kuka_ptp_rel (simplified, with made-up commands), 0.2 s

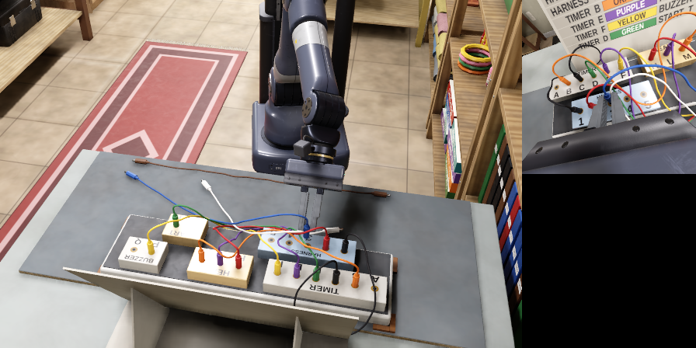R joints -4 29 75 -20 34 29, 681 -3 237, 68 -15 -72, -22 -98 0, 11. Torso joints 297. Base. Camera 1468 -109 1022, -77 2 -64, 2 100 1

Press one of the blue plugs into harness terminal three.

GRIP(0.2)
